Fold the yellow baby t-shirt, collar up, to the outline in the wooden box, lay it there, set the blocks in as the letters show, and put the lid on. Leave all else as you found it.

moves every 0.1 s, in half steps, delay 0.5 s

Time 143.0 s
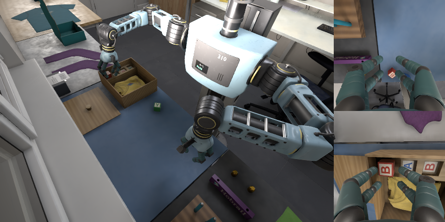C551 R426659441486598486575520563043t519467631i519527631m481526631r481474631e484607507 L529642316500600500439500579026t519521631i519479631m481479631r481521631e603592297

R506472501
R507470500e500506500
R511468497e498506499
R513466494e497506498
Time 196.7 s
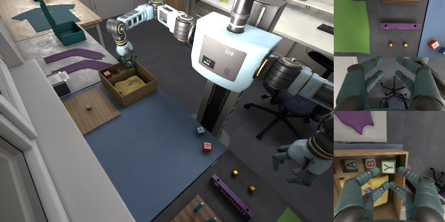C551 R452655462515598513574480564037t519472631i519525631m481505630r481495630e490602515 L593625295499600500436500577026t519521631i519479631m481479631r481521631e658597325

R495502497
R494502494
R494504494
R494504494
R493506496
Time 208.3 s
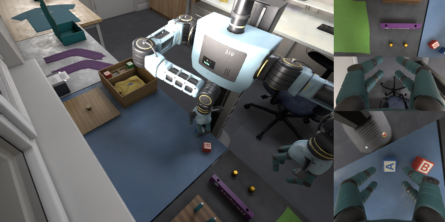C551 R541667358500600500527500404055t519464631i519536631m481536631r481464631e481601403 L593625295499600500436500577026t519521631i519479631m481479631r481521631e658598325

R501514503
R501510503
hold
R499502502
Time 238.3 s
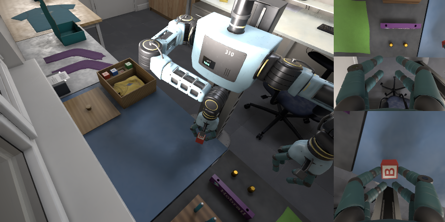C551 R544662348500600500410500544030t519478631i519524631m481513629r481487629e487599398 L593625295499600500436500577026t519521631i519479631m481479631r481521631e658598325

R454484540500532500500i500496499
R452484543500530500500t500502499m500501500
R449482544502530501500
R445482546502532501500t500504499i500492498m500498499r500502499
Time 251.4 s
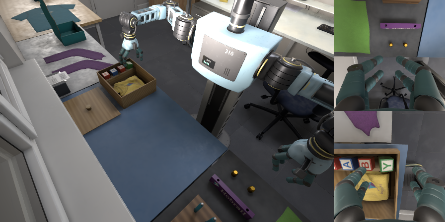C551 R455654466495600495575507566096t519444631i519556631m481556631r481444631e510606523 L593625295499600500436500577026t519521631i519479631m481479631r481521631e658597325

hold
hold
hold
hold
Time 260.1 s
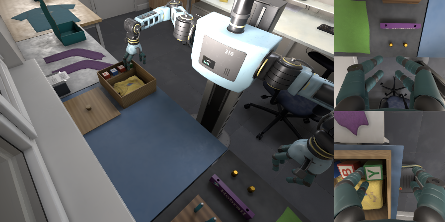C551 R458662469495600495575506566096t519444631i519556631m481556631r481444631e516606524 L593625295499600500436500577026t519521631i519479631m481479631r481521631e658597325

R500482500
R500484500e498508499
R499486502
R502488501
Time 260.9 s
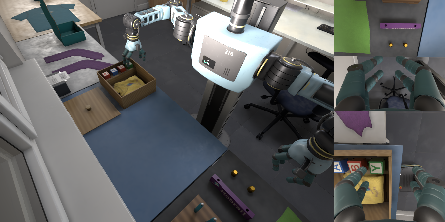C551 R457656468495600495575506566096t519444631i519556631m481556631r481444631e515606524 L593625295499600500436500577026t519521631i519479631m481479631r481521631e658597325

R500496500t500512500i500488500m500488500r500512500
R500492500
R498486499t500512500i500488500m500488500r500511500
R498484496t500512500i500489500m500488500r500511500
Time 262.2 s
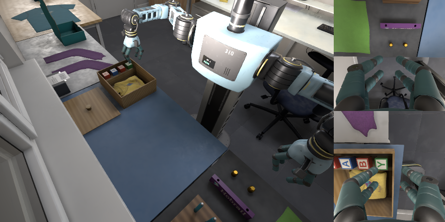C551 R456650466495600495575506566046t519469631i519531631m481532631r481468631e511606523 L593625295499600500436500577026t519521631i519479631m481479631r481521631e658597325

R452492425501502498500
R448492418501502498500
R444494413501502498500
R443498410501502498500
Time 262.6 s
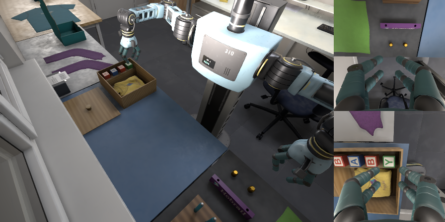C551 R452648462496600496575506565040t519472631i519528631m481528631r481471631e506605522 L593625295499600500436500577026t519521631i519479631m481479631r481521631e658597325

R441500406
R437504401500500500500
R433504397500500500500
R432508394500500500500
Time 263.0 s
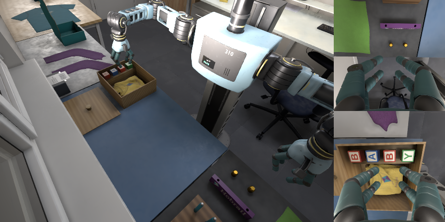C551 R443647447498600498576503564042t519471631i519529631m481529631r481471631e485602512 L593625295499600500436500577026t519521631i519479631m481479631r481521631e658598325

R432510394500500500500
R435512400502500501500e447488389
R439512410502500501500
R444516420
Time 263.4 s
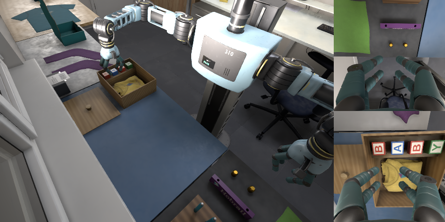C551 R433647433499600499577502564042t519471631i519529631m481529631r481471631e474599502 L593625295499600500436500577026t519521631i519479631m481479631r481521631e658598325

R447520427499500502500
R450528433
R454534438
R458538446
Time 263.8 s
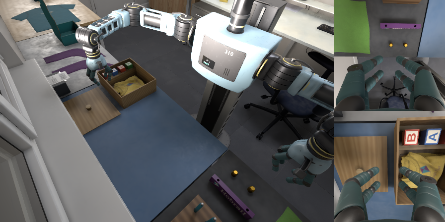C551 R421650413501600500577499564042t519471631i519529631m481529631r481471631e460597479 L593625295499600500436500577026t519521631i519479631m481479631r481521631e658598325

R464540456
R471536468
R477534476
R483528485
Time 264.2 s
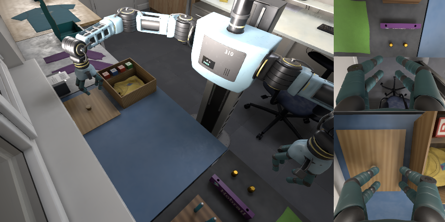C551 R412654401501600500577499564042t519471631i519529631m481529631r481471631e456597463 L593625295499600500436500577026t519521631i519479631m481479631r481521631e658598325

R491524492
R494520494
R497516498
R498516499
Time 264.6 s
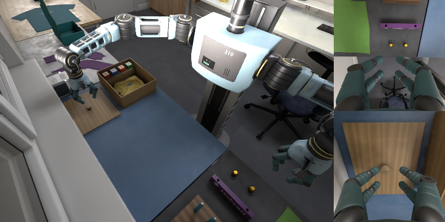C551 R407660394501600500577499564042t519471631i519529631m481529631r481471631e456600452 L593625295499600500436500577026t519521631i519479631m481479631r481521631e658598325

R498514499
R500510500
R500508500
hold
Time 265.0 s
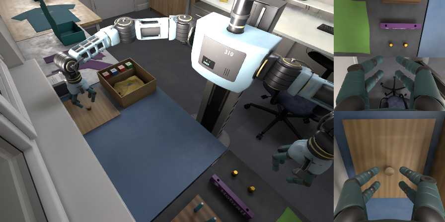C551 R405664392500600500577500564042t519471631i519529631m481529631r481471631e456602449 L593625295499600500436500577026t519521631i519479631m481479631r481521631e658598326

hold
hold
hold
R502502501
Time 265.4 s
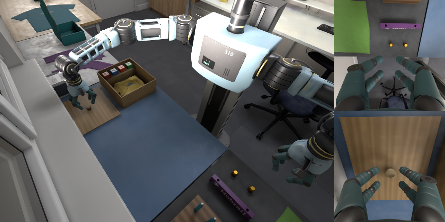C551 R405666392500600500577500564042t519471631i519529631m481529631r481471631e456602448 L593625295499600500436500577026t519521631i519479631m481479631r481521631e658598326

R503506502
R503510502
R502514504
R502516504
R503518502
R503518502
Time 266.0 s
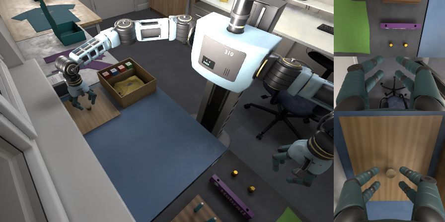C551 R405667392500600500577500564042t519471631i519529631m481529631r481471631e456603448 L593625295499600500436500577026t519521631i519479631m481479631r481521631e658598325

R503518502
R505518503
R505516503
R503514502
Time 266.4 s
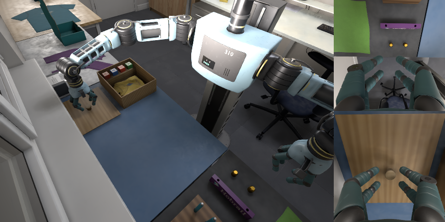C551 R405670392500600500577500564042t519471631i519529631m481529631r481471631e456604448 L593625295499600500436500577026t519521631i519479631m481479631r481521631e658598325

R503510502
R502506501
hold
hold
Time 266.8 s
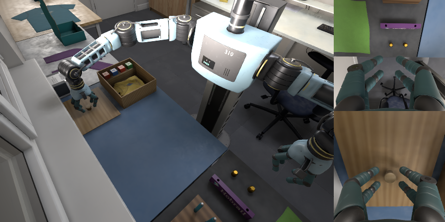C551 R405673392500600500577500564042t519471631i519529631m481529631r481471631e457605448 L593625295499600500436500577026t519521631i519479631m481479631r481521631e658598325

hold
Rt500505500i500495500m500495500r500505500
hold
Rt500505500i500495500r500505500
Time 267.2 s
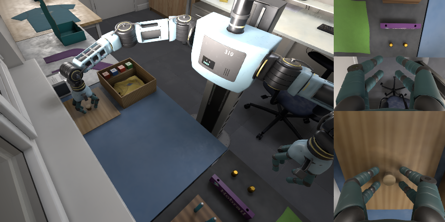C551 R406675392500600500577500564042t519471631i519529631m481529631r481471631e457606448 L593625295499600500436500577026t519521631i519479631m481479631r481521631e658598325

Rt500505500i500495500m500495500r500505500
Rt500505500i500495500m500496500r500505500
Rt500505500i500495500m500496500r500505500
Rt500505500i500495500m500496500r500505500
Rt500505500i500495500m500496500r500505500
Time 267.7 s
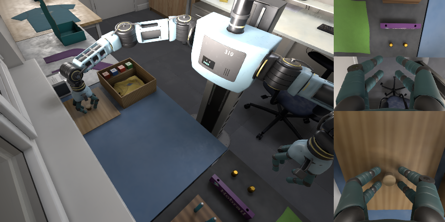C551 R406675392500600500577500564034t519475631i519525631m481526631r481475631e457606448 L593625295499600500436500577026t519521631i519479631m481479631r481521631e658598325

Rt500505500i500495500m500496500r500505500
Rt500505500i500495500m500496500r500505500
Rt500505500i500495500m500496500r500505500
Rt500505500i500495500m500496500r500505500
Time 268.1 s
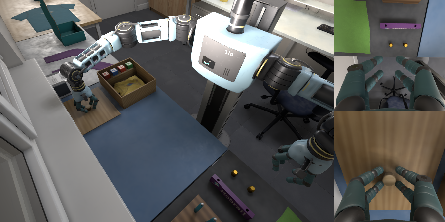C551 R406675392500600500577500564021t519482631i519519631m481521631r481481631e457606448 L593625295499600500436500577026t519521631i519479631m481479631r481521631e658598325

Rt500505500i500495500m500496500r500505500
Rt500505500i500495500m500496500r500505500
Rt500505500i500495500m500496500r500506500
Ri500495500m500501500r500500499
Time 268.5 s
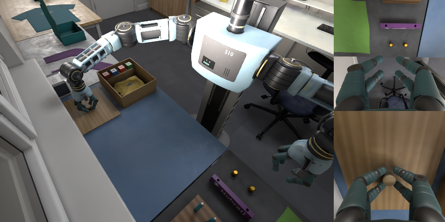C551 R406675392500600500577500564009t519488631i519514631m481516631r481487631e457606448 L593625295499600500436500577026t519521631i519479631m481479631r481521631e658598325

Rt500505498i500493497m500494498r500507497
Rt500512494i500482491m500483493r500518491
Rt500514492i500479488m500479490r500521489
Rt500516491i500476486m500479488r500522487
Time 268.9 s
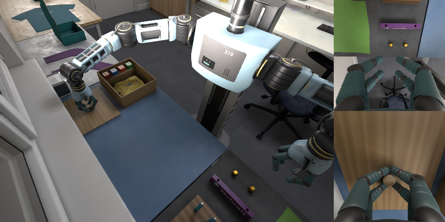C551 R406675392500600500577500564000t519494631i519508631m481512631r481492632e457606448 L593625295499600500436500577026t519521631i519479631m481479631r481521631e658598325

Rt500518489i500473482m500476485r500525484
Rt500519489i500471481m500474484r500526483
hold
hold
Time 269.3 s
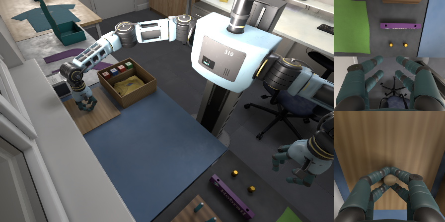C551 R405675392500600500577500564000t519496631i519507631m481507630r481496630e457606448 L593625295499600500436500577026t519521631i519479631m481479631r481521631e658598325

R503496502
hold
hold
R502496501
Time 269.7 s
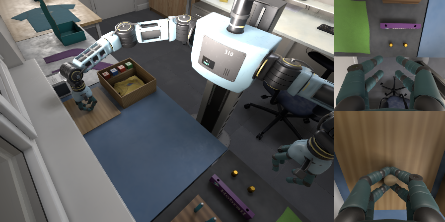C551 R405675392500600500577500564000t519497630i519506631m481507629r481497629e457606448 L593625295499600500436500577026t519521631i519479631m481479631r481521631e658598326

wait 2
R502496501
R503494502
R503490502
R503488502
R502486504
R502486504
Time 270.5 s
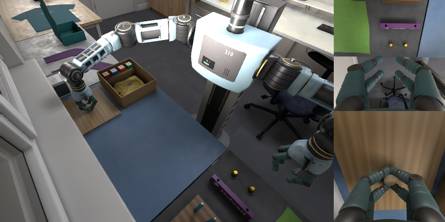C551 R406675392500600500577500564000t519497630i519506631m481507629r481497629e457606448 L593625295499600500436500577026t519521631i519479631m481479631r481521631e658598326

R502486504
R505486503t500521486i500468477m500471480r500529479
R505488503t500523484i500465473m500468477r500532475
R503490502t500526482i500462469m500465473r500535471
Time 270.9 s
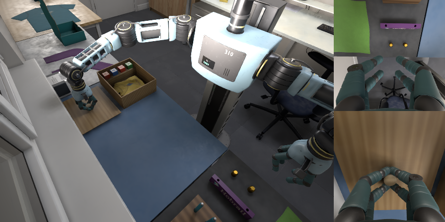C551 R406673392500600500577500564000t519497630i519506631m481507629r481497629e456605449 L593625295499600500436500577026t519521631i519479631m481479631r481521631e658598326

hold
hold
R502496501
hold
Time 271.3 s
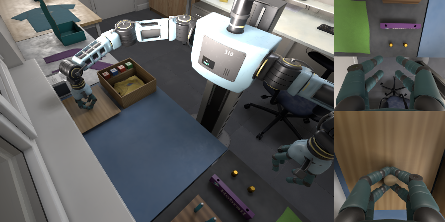C551 R406672393500600500577500564000t519497630i519506631m481507629r481497629e456605450 L593625295499600500436500577026t519521631i519479631m481479631r481521631e658598326

hold
R502494504501500498500
R502492504
R503488502502500497500
R503486502
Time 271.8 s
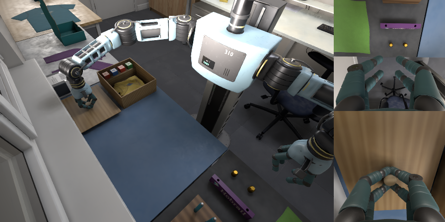C551 R406671393500600500577500564000t519497630i519506631m481507629r481497629e456604450 L593625295499600500436500577026t519521631i519479631m481479631r481521631e658598326

R503484502505500496500
R503482502505500496500
R502480504505500496500
R504478505503500495500
R504476505504500493500
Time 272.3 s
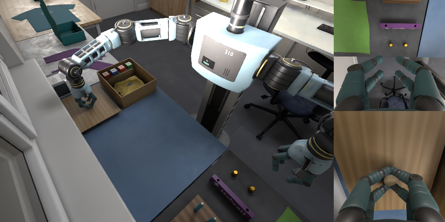C551 R406670393501600501577498564000t519497630i519506631m481507629r481497629e456604449 L593625295499600500436500577026t519521631i519479631m481479631r481521631e658598326

R504474505504500493500
R502474504505500496500
R502474504505500496500
R502474504505500496500
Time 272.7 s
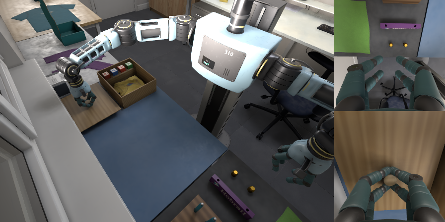C551 R407667393503600503577495564000t519497630i519506631m481507629r481497629e456603448 L593625295499600500436500577026t519521631i519479631m481479631r481521631e658598326

R502474504503500495500
R501476506
R500478504502500497500
R501482506
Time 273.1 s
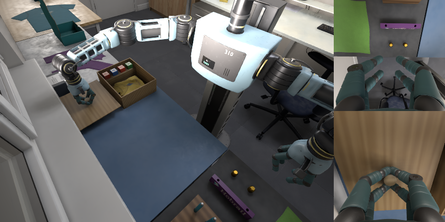C551 R407663394507600506576491564000t519497630i519506631m481507629r481497629e457601445 L593625295499600500436500577026t519521631i519479631m481479631r481521631e658598326

R501486503504500498500
R502490501
hold
hold
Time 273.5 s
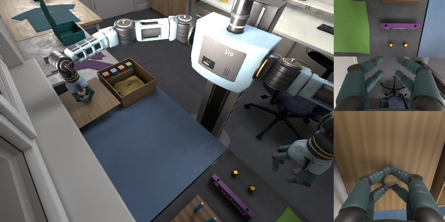C551 R407659394510599508576488564000t519497630i519506631m481507629r481497629e457600443 L593625295499600500436500577026t519521631i519479631m481479631r481521631e658598326

hold
R502498504
hold
hold
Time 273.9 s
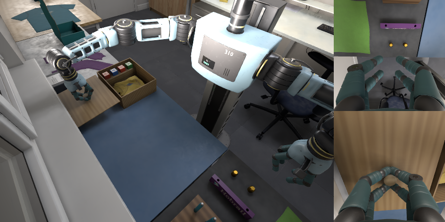C551 R407657394511599509576486563000t519497630i519506631m481507629r481497629e457600441 L593625295499600500436500577026t519521631i519479631m481479631r481521631e658598326

R503496502
R505494503
hold
R504494505
R504492505
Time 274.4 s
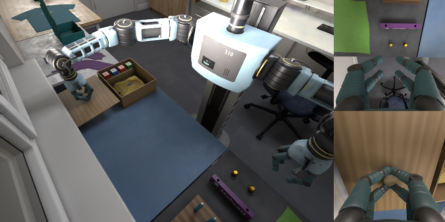C551 R407657394511599510576485563000t519497630i519506631m481507629r481497629e457600441 L593625295499600500436500577026t519521631i519479631m481479631r481521631e658598326

R506492506
R506490506
R507490507
R507488507
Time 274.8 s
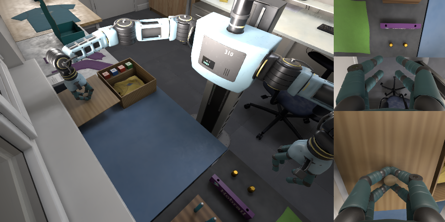C551 R407657395511599510576485563000t519497630i519506631m481507629r481497629e457599442 L593625295499600500436500577026t519521631i519479631m481479631r481521631e658598326

R507488507
R509486508
R509484508
R511480509
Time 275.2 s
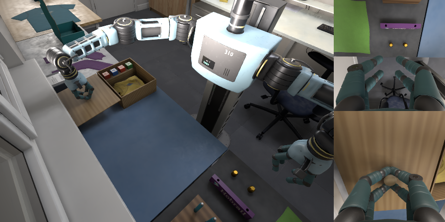C551 R408656395511599510576486563000t519497630i519506631m481507629r481497629e457599444 L593625295499600500436500577026t519521631i519479631m481479631r481521631e658598326

R511480512
R515478514497500501500
R517478518
R521476520496500502500
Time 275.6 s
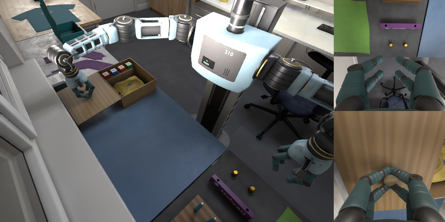C551 R409654396511599510576486563000t519497630i519506631m481507629r481497629e457598446 L593625295499600500436500577026t519521631i519479631m481479631r481521631e658598326

R525476525498500503500
R529478530497500505500e501486555
R531480534495500504500
R534486536495498504500
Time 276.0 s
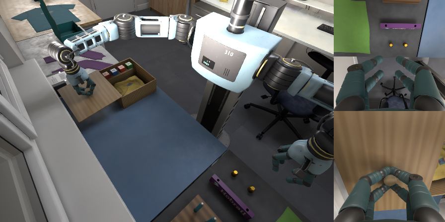C551 R411651398510599509576487564000t519497630i519506631m481507629r481497629e456597451 L593625295499600500436500577026t519521631i519479631m481479631r481521631e658598326

R539490539496498502500
R543494544496500502500
R547496549495500504500
R550498552495500504500
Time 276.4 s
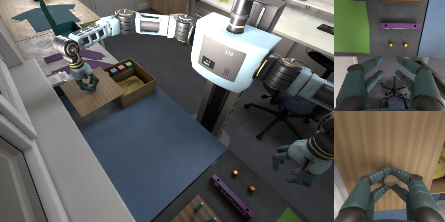C551 R415647402507600507576490564000t519497630i519506631m481507629r481497629e456595461 L593625295499600500436500577026t519521631i519479631m481479631r481521631e658598325

R552498553495500504500
R553498554496500502500
R553496552498500503500
R551498551498500503500
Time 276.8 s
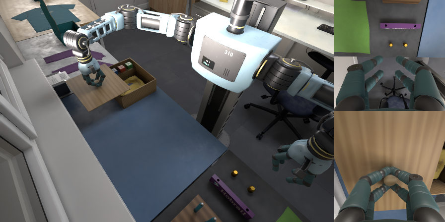C551 R421646408505600504576493564000t519497630i519506631m481507629r481497629e457595470 L593625295499600500436500577026t519521631i519479631m481479631r481521631e658598325

R549498550
R549500550
R549502550
R547502549
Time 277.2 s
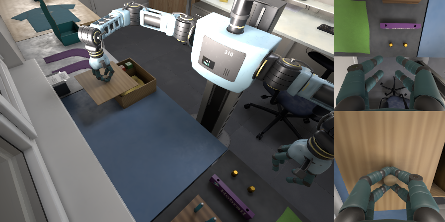C551 R430646418502600501576498565000t519497630i519506631m481507629r481497629e463597486 L593625295499600500436500577026t519521631i519479631m481479631r481521631e658598325

R545504545
R541504540500500500500
R534504533
R526504526
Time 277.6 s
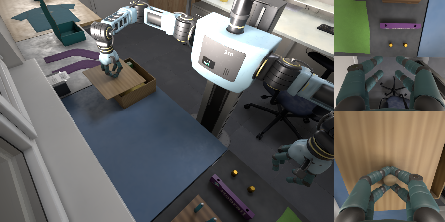C551 R438646425500600501576499565000t519497630i519506631m481507629r481497629e467598494 L593625295499600500436500577026t519521631i519479631m481479631r481521631e658598325

R521504520
R515504514
R511502509
R507502507
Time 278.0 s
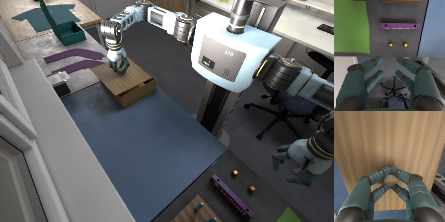C551 R445647433500600501576500565000t519497630i519506631m481507629r481497629e473600502 L593625295499600500436500577026t519521631i519479631m481479631r481521631e658598325

R507502504
R507502504
R507502504
hold
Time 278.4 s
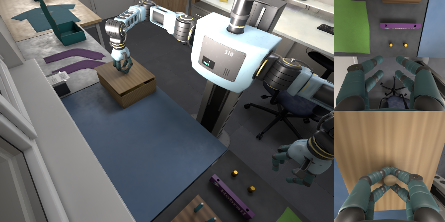C551 R448648436500600501576500565000t519497630i519506631m481507629r481497629e477600506 L593625295499600500436500577026t519521631i519479631m481479631r481521631e658598325

R502500504
R501500503
hold
R502500501
